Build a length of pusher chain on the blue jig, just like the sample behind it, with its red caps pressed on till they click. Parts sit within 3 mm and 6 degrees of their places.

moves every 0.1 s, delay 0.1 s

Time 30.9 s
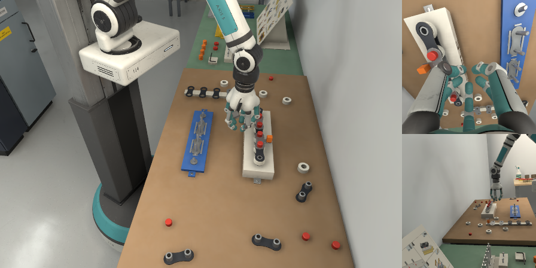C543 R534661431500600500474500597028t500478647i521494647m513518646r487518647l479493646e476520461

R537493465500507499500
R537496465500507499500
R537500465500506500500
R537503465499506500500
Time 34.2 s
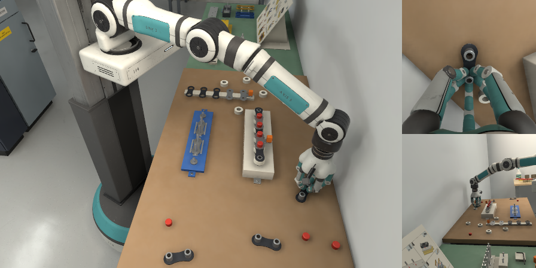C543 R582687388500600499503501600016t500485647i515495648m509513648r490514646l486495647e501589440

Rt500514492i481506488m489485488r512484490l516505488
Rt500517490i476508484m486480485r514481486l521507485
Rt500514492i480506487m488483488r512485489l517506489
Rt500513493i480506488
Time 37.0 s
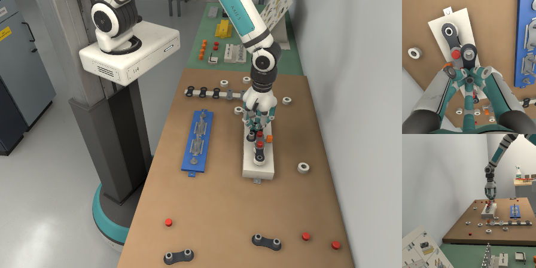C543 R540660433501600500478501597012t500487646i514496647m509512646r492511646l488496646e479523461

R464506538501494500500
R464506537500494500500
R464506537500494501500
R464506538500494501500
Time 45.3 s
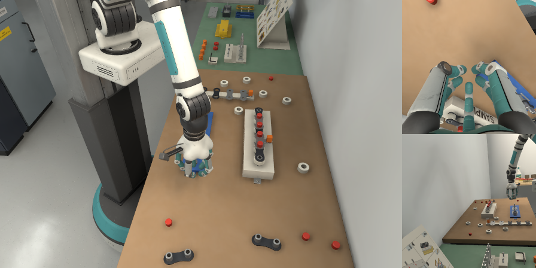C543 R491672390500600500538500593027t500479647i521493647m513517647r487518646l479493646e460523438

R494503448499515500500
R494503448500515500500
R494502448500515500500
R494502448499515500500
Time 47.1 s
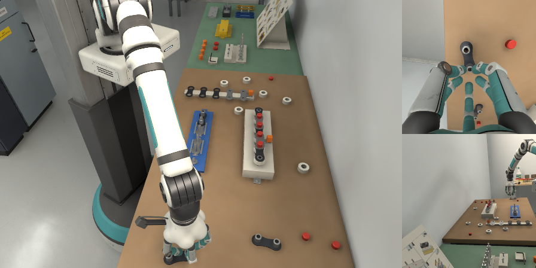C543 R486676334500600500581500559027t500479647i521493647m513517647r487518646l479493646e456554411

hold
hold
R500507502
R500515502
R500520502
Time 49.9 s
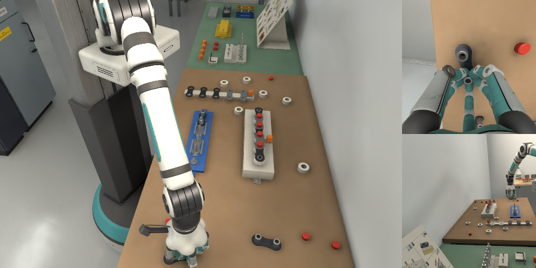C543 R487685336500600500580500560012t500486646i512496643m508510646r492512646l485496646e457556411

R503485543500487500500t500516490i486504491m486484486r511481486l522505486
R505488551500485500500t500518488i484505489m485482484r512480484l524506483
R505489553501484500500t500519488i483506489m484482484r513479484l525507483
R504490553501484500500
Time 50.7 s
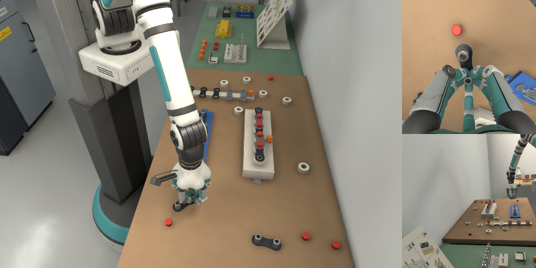C543 R490675378501600500547500588011t500486646i512496643m507510646r491511646l485495646e459529431

R504491553500484500500
R504491553500484500500
R504491552501484500500
R504492552501484500500i483505488
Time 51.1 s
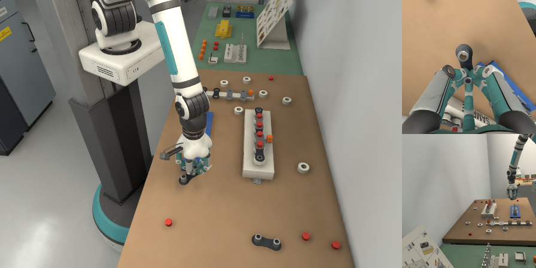C543 R491672401500600500524500597011t500486646i512496643m507510646r491511646l485495646e460520443

R504492552500484500500
R504493553500484500500
R504495553501485500500
R504497553501485500500
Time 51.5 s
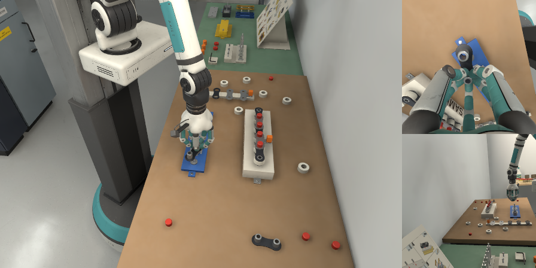C543 R493669424500600499500501600011t500486646i512496643m507510646r491511646l485495646e461514456

R504498552501484500500
R504498548501485500500
R502499541501488500500i483504489m484483485
R501503528500492499500
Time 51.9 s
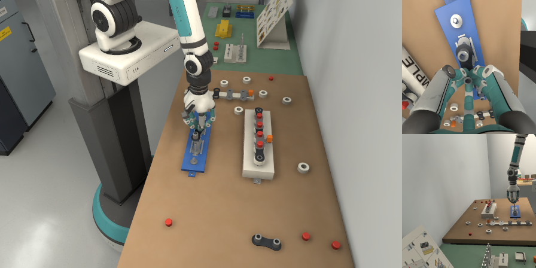C543 R495669443500600500480500598011t500486646i512496643m507510646r491511646l485495646e462512464

R501508516501495499500
R500506507
hold
R499499500500500500500
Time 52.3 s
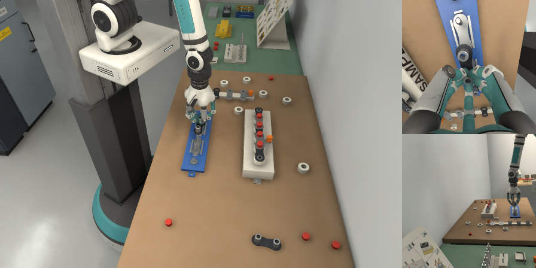C543 R496671452500600500471500596011t500486646i512496643m507510646r491511646l485495646e465512467

hold
hold
Rt499519488m484484485r513479484l526506482
hold
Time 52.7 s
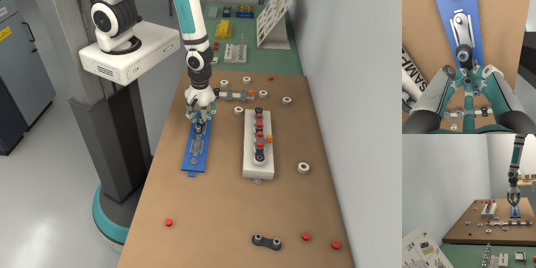C543 R496671452500600500471500596011t500486646i512496643m507510646r491511646l485495646e465512467

R498499499
R497500498
hold
hold
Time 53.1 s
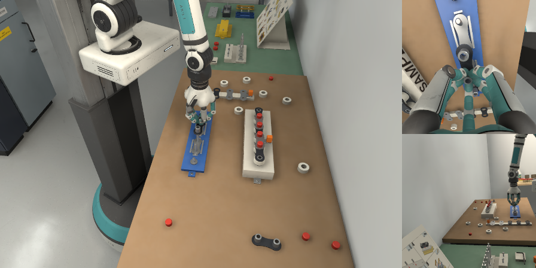C543 R495671452500600501471500596011t500486646i512496643m507510646r491511646l485495646e466512467

Rt499520488l526507482
Rt499520488
R498500500499499500500t499520487
R497502499499497500500
R497504499500496500500
R498504499
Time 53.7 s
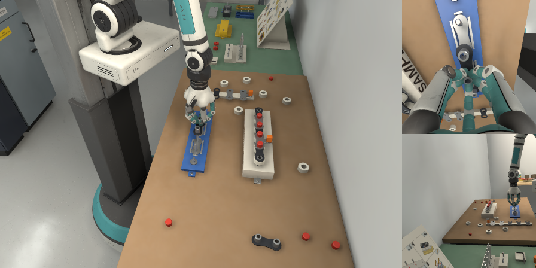C543 R495672452500600500469500595011t500486646i512496643m507510646r491511646l485495646e466513467

R498504499
R498504500
R499505500
R499505500
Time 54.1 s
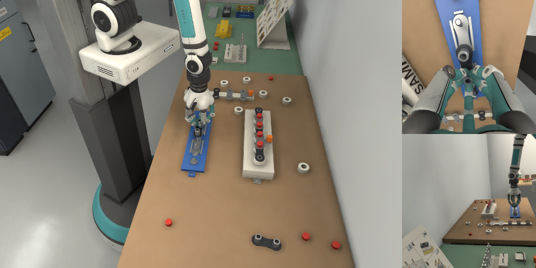C543 R495675451500600500467500595011t500486646i512496643m507510646r491511646l485495646e469515465

R499505500
R499504499t499520487m485484486l527507481
R498504499t499520487
R499505500t499520487
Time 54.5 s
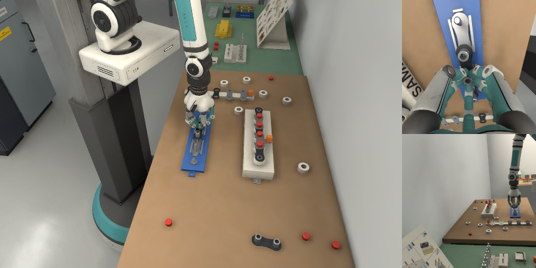C543 R495677451500600500467500595011t500486646i512496643m507510646r491511646l485495646e471516464

R499505500t499520487
R499504500t499520487
R498504500t499520486
R499505500t499520486i484504489
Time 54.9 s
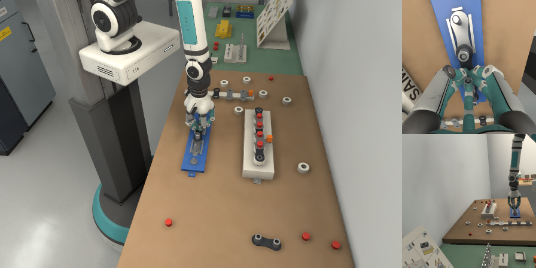C543 R495679451500600500467500595011t500486646i512496643m507510646r491511646l485495646e473518463

R499505499t499520486
R499504499t499520487
R498504500t498520487r514479483
R498503500t498520487m485484486
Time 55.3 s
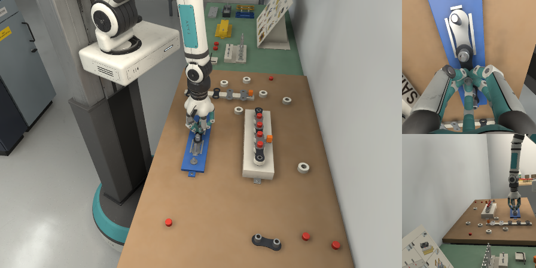C543 R495682451500600500467500595011t500486646i512496643m507510646r491511646l485496646e475520461

Rt498520487
R499500500t498520487
Rt498520487
Rt498520487
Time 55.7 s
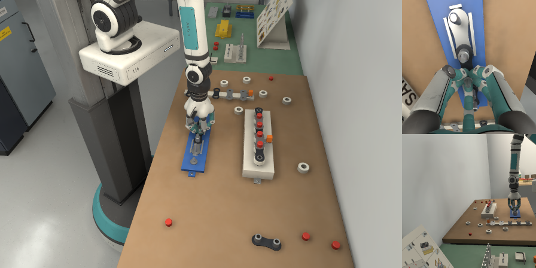C543 R495683451500600500467500595011t500486646i512496643m507510646r491511646l485496646e476521461

Rt499510494i491502495m492492494r508489493l515504492
Rt500499500i499500500m500499500r500499500l501500500
Ri501500500m500501500r499500500l499500500
Rr499500500
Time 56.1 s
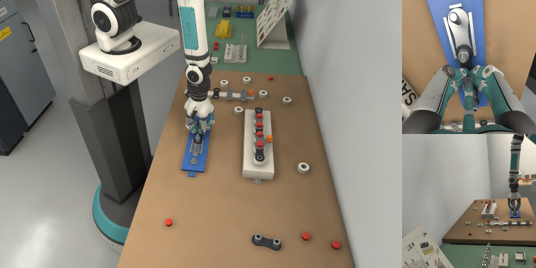C543 R495683451500600500467500595014t500485646i513496644m508511647r490512647l484495647e476521461

Rt500500499i500500499m500501499r500500499l500500499
Ri501500499r499501499l500500499
R499499500t500498499i502499499m501501499r499501499l499499499
Rm501501500r499501500
R498492500t500499500r499501500
R498479500i499500500
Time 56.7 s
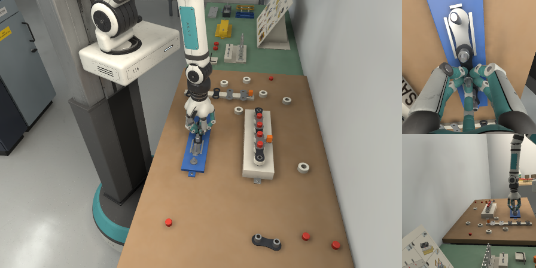C543 R495682451500600500467500595018t500482645i515495643m509513646r489514646l482494645e475520462

R498471499500501499500t500497501i503499502m503504501r498503501l498499501
R499472498500502499500i504499503l497499501
R501480495500506500500t500497501m503504501r499503501
R503490491500511501500i503499502m502502500
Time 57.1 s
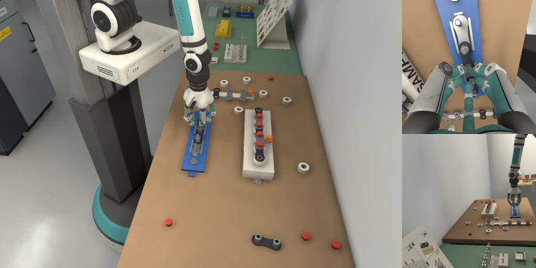C543 R495672451501600500470501595024t500480646i518494645m512516647r487516646l480494646e466513466

R504496487500515500500t500499500
R504499485500517500500t500499500i502499501
R504499485500518500500
R504499485500519500500
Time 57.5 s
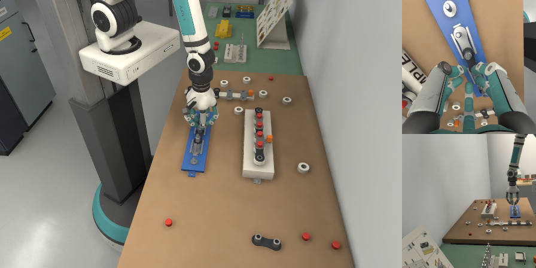C543 R497670445500600500496500600027t500478647i520493646m513517647r487517647l479493646e465513464

R504499485500519500500
R503500485500518500500
R504499485500518499500
R504499486500519500500
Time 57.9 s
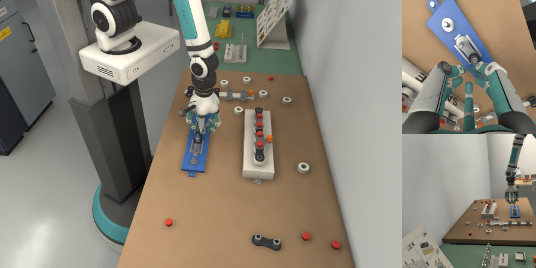C543 R499670438500600500524500597027t500478647i521493647m513517647r487517647l479493646e465514461

R504499485500519500500
R504500485500518500500
R504500485499518500500
R504500485500518500500
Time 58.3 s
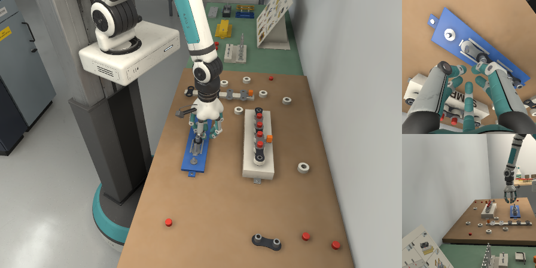C543 R502670432500600500548500588027t500478647i521493647m513517647r487517647l479493646e466515459

R504499485500519499500
R504500485500519500500
R504500486500518500500
R504500486500518500500
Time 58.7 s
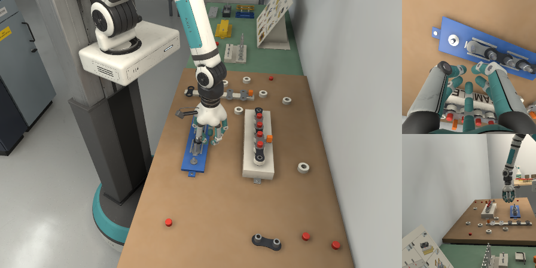C543 R504670426500600500570500571027t500478647i521493647m513517647r487517647l479493646e467517455

R504500485500519500500
R504500484499519500500
R504500485500518500500
R504500486500518499500
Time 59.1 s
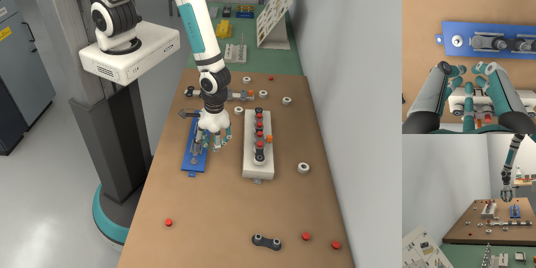C543 R506671419500600500588500548027t500478647i521493647m513517647r487517647l479493646e468519452

R504500485500518499500
R504500485500519500500
R504500485500519500500
R504500486499518500500
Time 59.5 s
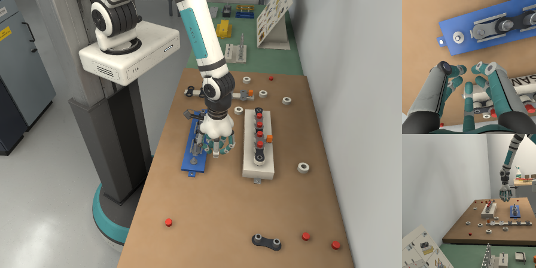C543 R509671413500600500598500522027t500478647i521493647m513517647r487517647l479493646e469521449

R504500486499518500500
R504500486500519500500
R504500485500519500500
R505500485500518499500
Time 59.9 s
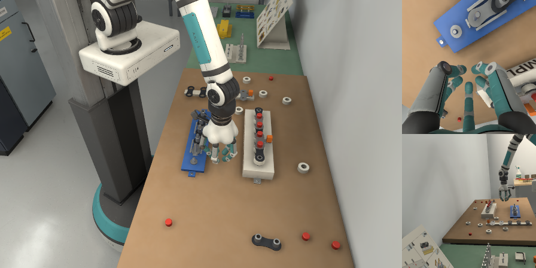C543 R511671406500600500599500490027t500478647i521493647m513517647r487517647l479493646e470524445

R504500486500518499500
R504500485500518500500
R504500485500518500500
R504500485500519500500
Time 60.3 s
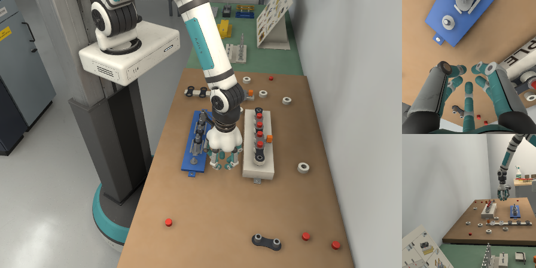C543 R514672400500600500594500466027t500478647i521493647m513517647r487517647l479493646e471526443

R504500486500519500500
R505500486500518499500
R504500485500518499500
R504500485500519500500
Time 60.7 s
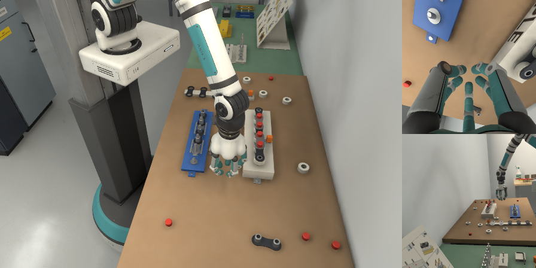C543 R516672393501600500579500438027t500478647i521493647m513517647r487517647l479493646e472530439

R504500485500519500500
R505500486499518500500
R503499489499514500500
R501500495500507500500
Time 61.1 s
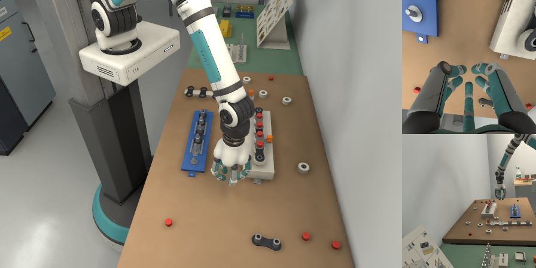C543 R518673387500600500560500420027t500478647i521493647m513517647r487517647l479493646e473533437

hold
R499499501
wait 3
R499499501
hold
hold
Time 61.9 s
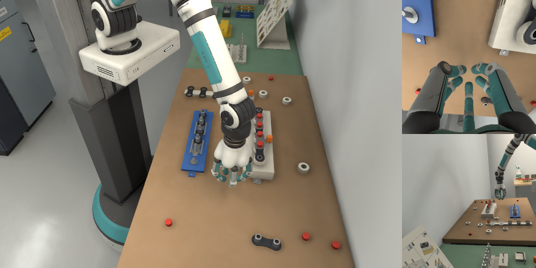C543 R518673387500600500559500419027t500478647i521493647m513517647r487517647l479493646e473533437

hold
R502500495500508500500
R505501489500515500500
R505501485500518500500
R504501485500519500500
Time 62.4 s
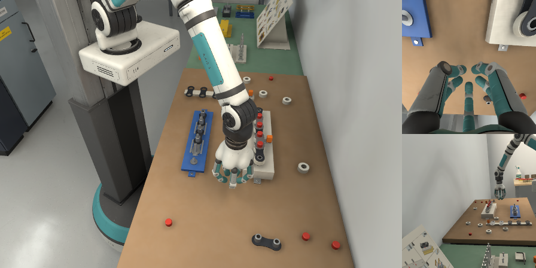C543 R520673384500600500550500413027t500478647i521493647m513517647r487517647l479493646e473535435

R504500485500519499500
R504500485500519499500
R504500486500518500500
R505500486500518500500
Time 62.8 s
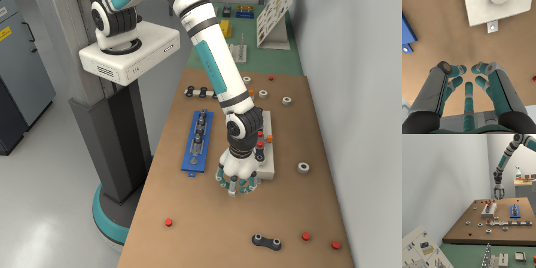C543 R522673378500600500523500403027t500478647i521493647m513517647r487517647l479493646e474539432

R505500486500519500500
R504500486500519500500
R504500486499518500500
R504500485499518500500
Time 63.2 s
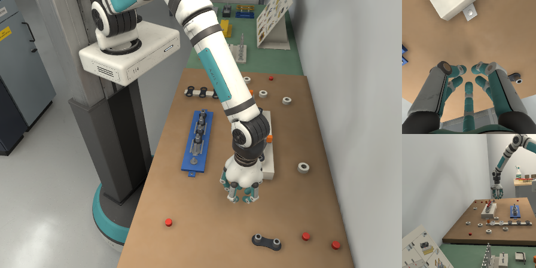C543 R525674371500600500491500400027t500478647i521493647m513517647r487517647l479493646e475544429

R504500485500518499500
R504500485500519499500
R504500486500519500500
R505500486500518500500
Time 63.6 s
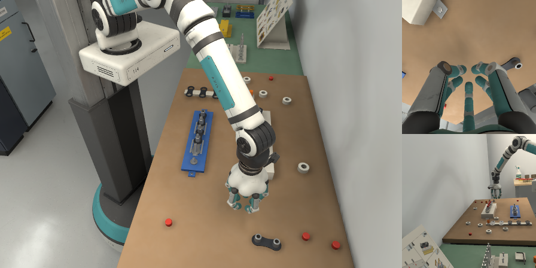C543 R527674365500600500467500406027t500478647i521493647m513517647r487517647l479493646e476548426

R505500486500518500500
R505500486499518500500
R504500486499519500500
R504500486500519500500
